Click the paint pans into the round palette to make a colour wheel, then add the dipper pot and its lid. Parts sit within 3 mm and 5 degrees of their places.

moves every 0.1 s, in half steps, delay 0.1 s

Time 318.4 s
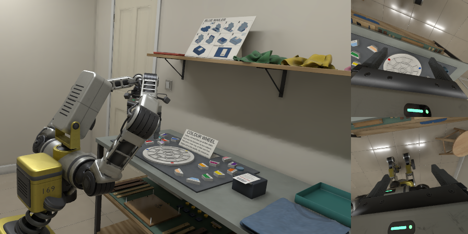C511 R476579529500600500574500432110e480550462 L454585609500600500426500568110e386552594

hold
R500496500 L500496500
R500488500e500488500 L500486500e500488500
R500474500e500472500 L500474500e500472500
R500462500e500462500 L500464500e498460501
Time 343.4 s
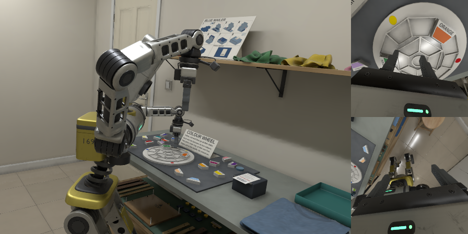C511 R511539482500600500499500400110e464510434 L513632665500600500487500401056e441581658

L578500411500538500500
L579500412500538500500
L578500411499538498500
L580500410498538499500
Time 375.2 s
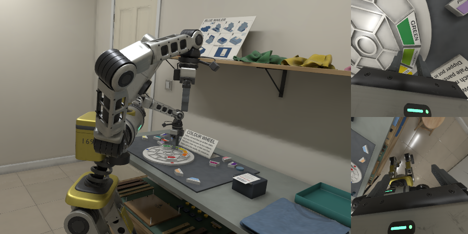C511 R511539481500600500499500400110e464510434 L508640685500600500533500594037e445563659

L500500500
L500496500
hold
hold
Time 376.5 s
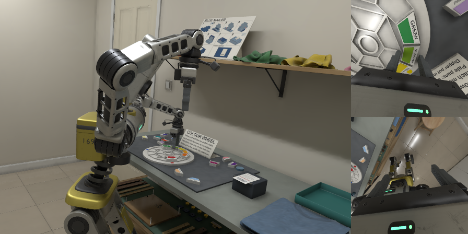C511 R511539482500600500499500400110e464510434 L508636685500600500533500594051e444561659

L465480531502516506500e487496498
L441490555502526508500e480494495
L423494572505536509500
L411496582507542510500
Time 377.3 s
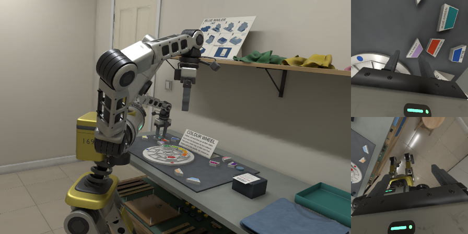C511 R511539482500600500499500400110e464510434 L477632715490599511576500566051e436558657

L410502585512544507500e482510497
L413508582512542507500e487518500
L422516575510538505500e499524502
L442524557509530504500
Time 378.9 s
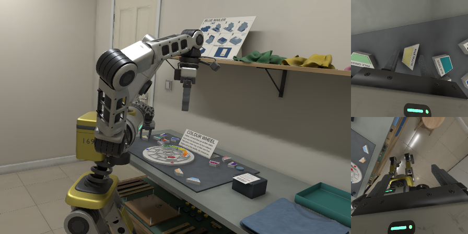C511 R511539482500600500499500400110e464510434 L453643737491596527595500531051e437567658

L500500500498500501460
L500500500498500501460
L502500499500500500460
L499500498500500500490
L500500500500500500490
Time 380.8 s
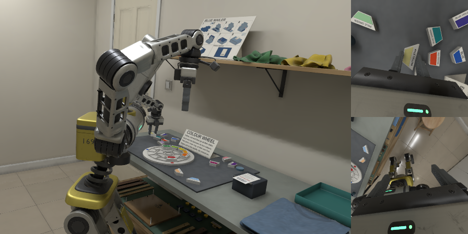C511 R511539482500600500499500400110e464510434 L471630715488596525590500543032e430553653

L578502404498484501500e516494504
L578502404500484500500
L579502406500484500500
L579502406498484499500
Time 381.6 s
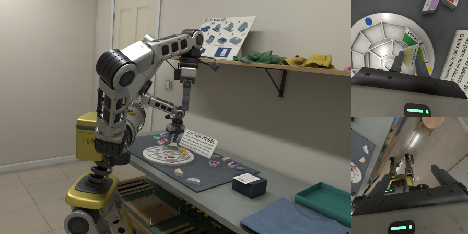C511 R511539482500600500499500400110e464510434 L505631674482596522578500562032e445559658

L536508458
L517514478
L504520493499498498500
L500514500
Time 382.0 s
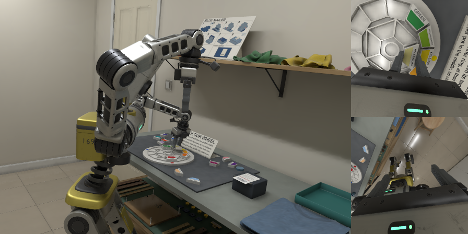C511 R511539482500600500499500400110e464510434 L509634669482596521576500565032e449563659

L501506502498500501500
hold
hold
L498510501
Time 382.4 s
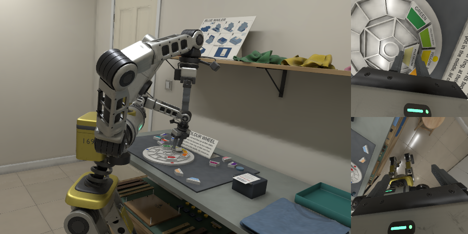C511 R511539482500600500499500400110e464510434 L509635669482596520576501565032e450563659

L496520501
L498520501
L500518500
L500520500
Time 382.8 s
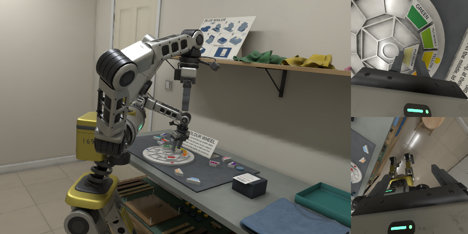C511 R511539482500600500499500400110e464510434 L509639669482596520576501565032e450564660

L498522501
L499524502
L497532503500500500500
L497534503
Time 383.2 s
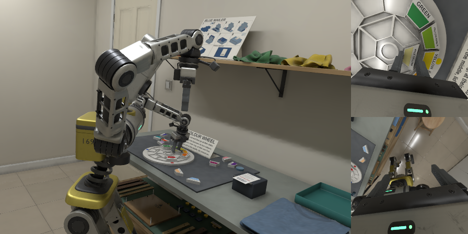C511 R511539481500600500499500400110e464510434 L509640669482596521576500565032e451564660

L497528503
L498514501
L500498500
L500496500
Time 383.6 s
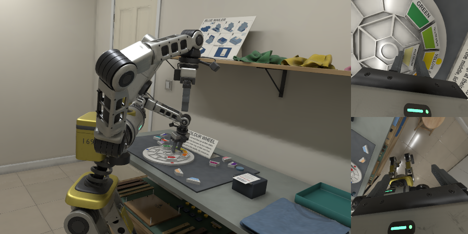C511 R511539482500600500499500400110e464510434 L509640669482596521576500565032e451564660

hold
L500494500
hold
L500494500500500500510
L500494500500500500509
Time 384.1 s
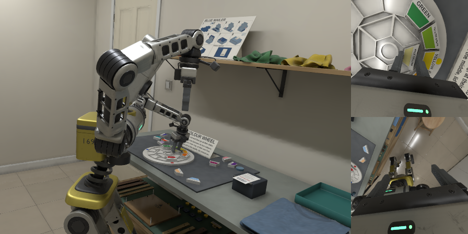C511 R511539482500600500499500400110e464510434 L509640669482596521576500565037e450564660

hold
hold
hold
L499502498
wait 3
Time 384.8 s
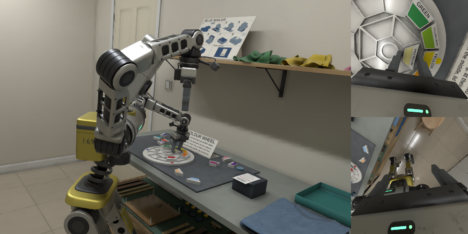C511 R511539482500600500499500400110e464510434 L509639669482596521576500565041e451564660

L500478500
L504460499500500500515
L520466490498496499500
L541482478495490497500
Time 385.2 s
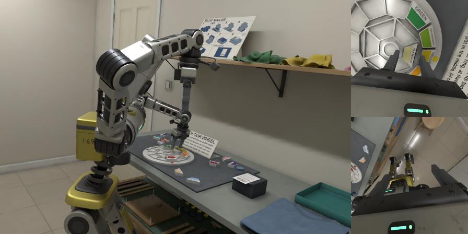C511 R511539482500600500499500400110e464510434 L511633668482596520575500566056e451563660

L573492464492484494500
L596496451491478490500
L609498445490476488500
L612498442490476486500e592560481
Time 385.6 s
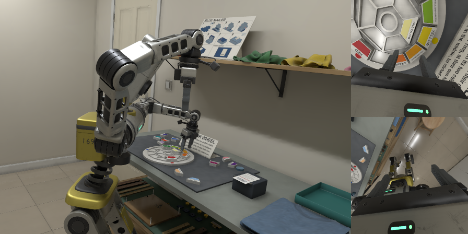C511 R511539482500600500499500400110e464510434 L530632658486598511564501576056e466576659

L612500442492476486500e592548473
L612502442492476488500e592538465
L608512443492476488500
L598520451494478487500
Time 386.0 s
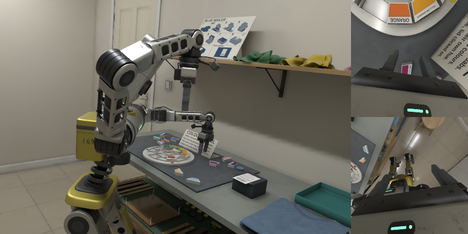C511 R511539482500600500499500400110e464510434 L554633646494600502549501587056e486585652

L575528464497484488500
L549530475498490492500
L524520489499494496500
L508508498
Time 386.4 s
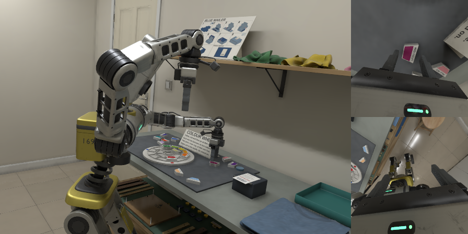C511 R511539482500600500499500400110e464510434 L566638640499600500541501591056e495589646

hold
hold
L498514501
L498528501499502498500
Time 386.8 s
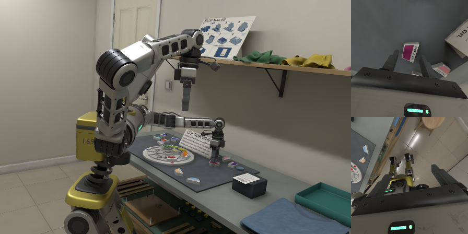C511 R511539482500600500499500400110e464510434 L566639640500600500541500591056e495589646

L498530501
L500520500
hold
L500502500
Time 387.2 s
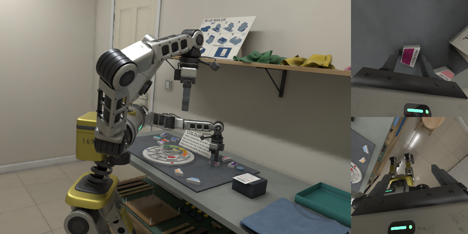C511 R511539482500600500499500400110e464510434 L566644640500600500542500591056e494591646

L500500500500500500460
L500500500500500500460
L500500500500500500460
L500500500500500500490
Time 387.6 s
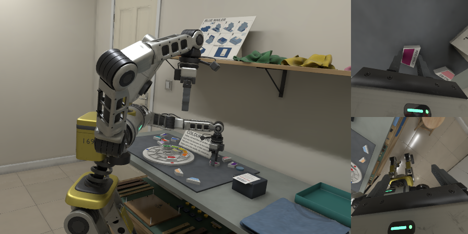C511 R511539482500600500499500400110e464510434 L566644640500600500542500591037e494591646

L500500500500500500490
L500500500500500500490
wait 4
L500476500
L498454499500502500500
L483448499500518500500
L466454499500540500500
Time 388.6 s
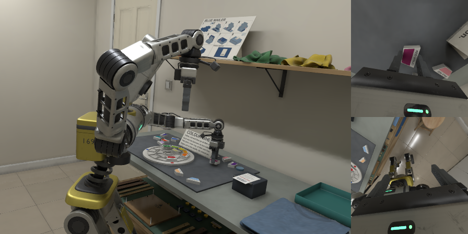C511 R511539482500600500499500400110e464510434 L565638639501600500544500590037e493588647

L443466498500566500500
L422478496501588502500
L411488495501600502500
L408496493498606501500
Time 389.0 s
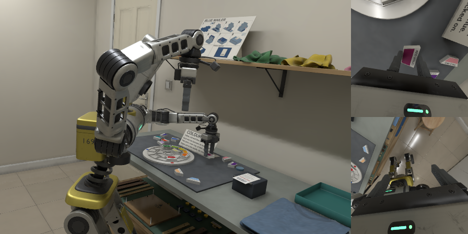C511 R511539482500600500499500400110e464510434 L552631639501600501584499554037e479583655

L408500493498606501500
L408502493501606502500
L410502493501606502500
L411500495499606502500
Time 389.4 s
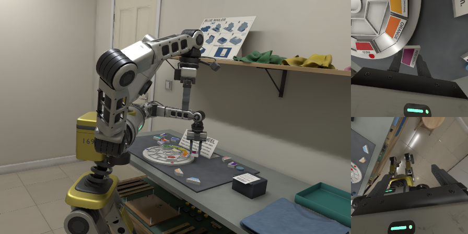C511 R511539482500600500499500400110e464510434 L532631637500600501597500477037e461572660

L409498495498606501500
L409500495500606500500e418438491
L410500493500606500500e420446484
L410500493499606502500e420444477
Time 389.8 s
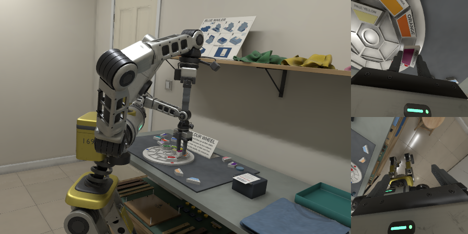C511 R511539482500600500499500400110e464510434 L512631636501600500552500415037e443559658

L413502496501602502500e425448472
L420504496500594500500e430454466
L441504497498572501500e448470473
L462506497501548502500
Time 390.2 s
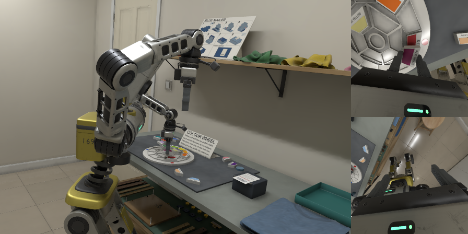C511 R511539482500600500499500400110e464510434 L494632635500600500483500402037e428549652

L481514499501526502500
L492520500
L500514500
hold
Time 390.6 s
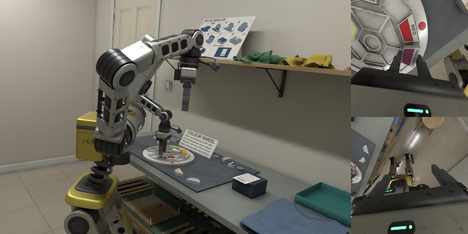C511 R511539482500600500499500400110e464510434 L490635635499600500466500406037e428548651

hold
L500500500
L500502500
L500512500
L501520502
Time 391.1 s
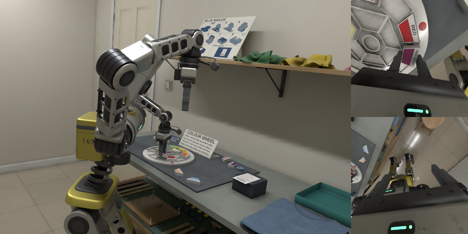C511 R511539482500600500499500400110e464510434 L490635635500600500467500406037e429548652

L501520502
L498518501
L500518500
L500522500
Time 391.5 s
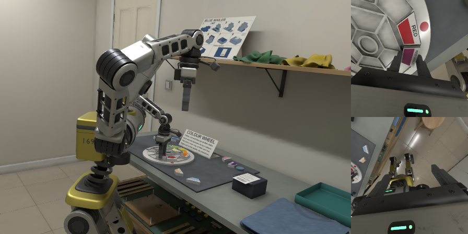C511 R511539482500600500499500400110e464510434 L490640635500600500467500406037e431549653

L500524500
L500530500
L500532500500500500500
L500530500
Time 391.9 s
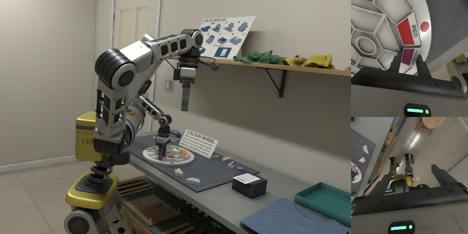C511 R511539481500600500499500400110e464510434 L490640635500600501467501406037e431549653

L500514500
L500498500
L500494500
hold
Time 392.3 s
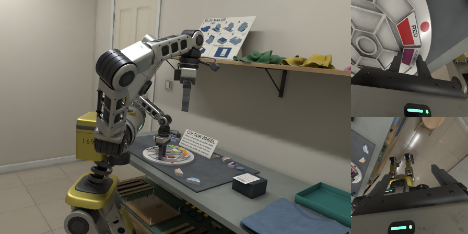C511 R511539482500600500499500400110e464510434 L490640635500600501467501406037e430549652

hold
hold
L500494500498500501510
L500494500498500501509
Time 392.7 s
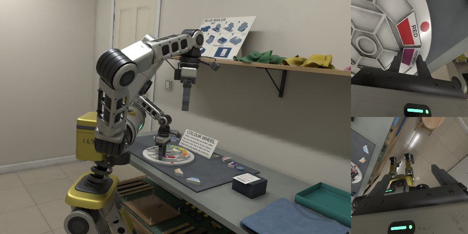C511 R511538482500600500499500400110e464510434 L490640635500600501467501406042e431549652

hold
hold
hold
hold
L500478500
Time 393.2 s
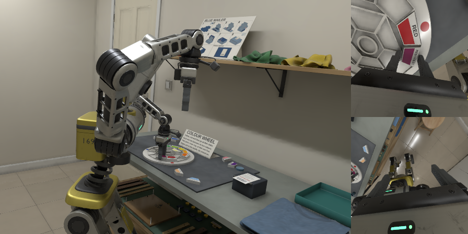C511 R511539482500600500499500400110e464510434 L490640635500600500467500406046e430549652

L500452500
L500426500e463490482
L500412500e461494480
L500414500
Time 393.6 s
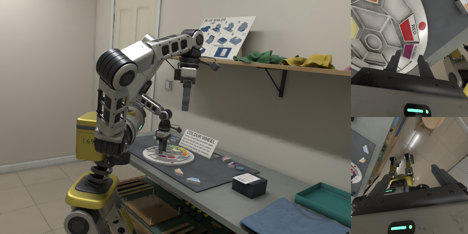C511 R511539482500600500499500400110e464510434 L490627635500600500467500406046e423547649

L500426500
L500448500
L500468500
L500486500
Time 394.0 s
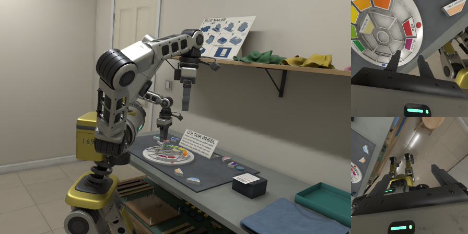C511 R511539482500600500499500400110e464510434 L490613635500600500467500406046e420545646

hold
hold
hold
B500500495
B500500485
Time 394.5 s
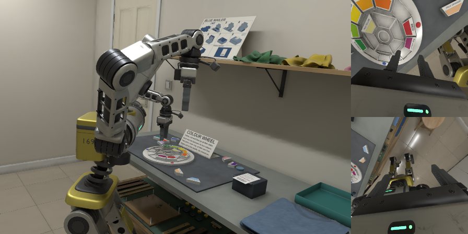C511 R511539482500600500499500400110e463510434 L490612635500600500467500406046e421545646

B500500473
B500500462
R499500498 B500500453
L502500499 B500500444
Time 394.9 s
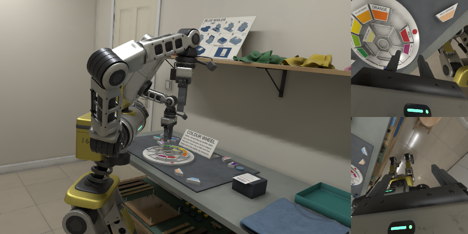C511 R506539475500600500489500401110e453510432 L500612630500600500458500409046e433545648

B500500437
B500500431
B500500427
B500500423
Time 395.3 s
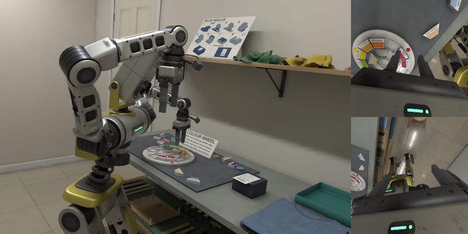C511 R494539464500600500470500405110e432510431 L518612616500600500441500419046e458545647

L499500498 B500500421
R498500501 B500500422
B500500424
B500500427
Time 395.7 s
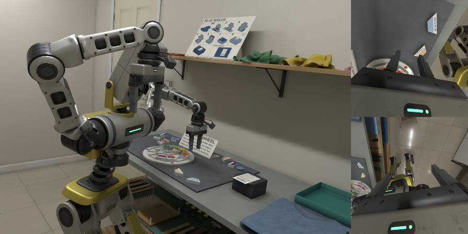C511 R477539453500600500448500414110e409510436 L536612595500600500424500435046e485545640

B500500431
B500500438
B500500446
R502500499 L501500502 B500500454
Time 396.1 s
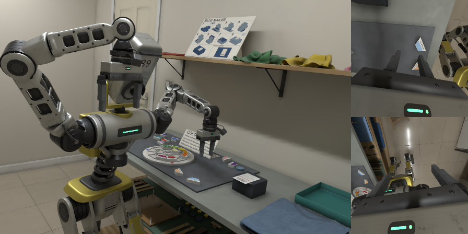C511 R461539447500600500432500426110e392510444 L548612575500600500412500452046e506545629

B500500464
B500500475
B500500486
R502500501 L499500502 B499500495
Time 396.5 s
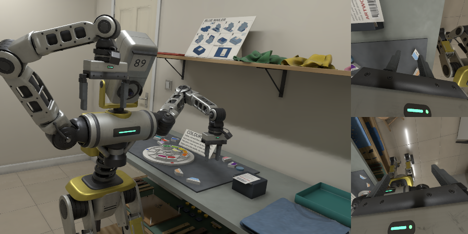C511 R452539446500600500425500433110e385510449 L551612564500600500408500461046e513545624

B494500500
B486500501
B477500500
B469500500
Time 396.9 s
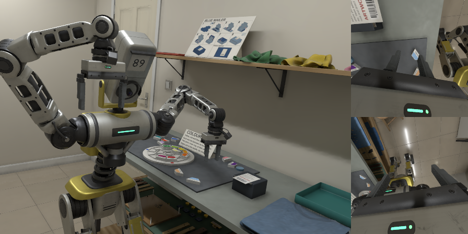C511 R450539448500600500425500434110e382510453 L549612567500600500408500461046e509545628

B462500500
B455500500
B449500500
B443500500
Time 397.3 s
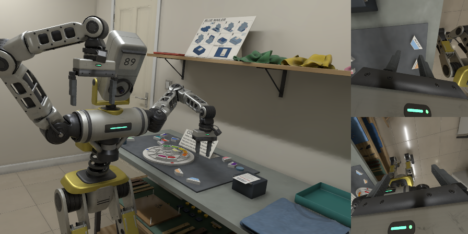C511 R438539462500600500425500434110e369510467 L537612580500600500408500461046e497545642

B439500500
B435500501
R498500501 B432500501
B431500500
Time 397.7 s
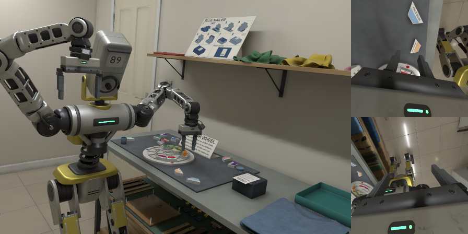C511 R420539482500600500425500434110e350510488 L519612601500600500408500461046e478545663

B430500500
B430500501
B431500501
B433500500
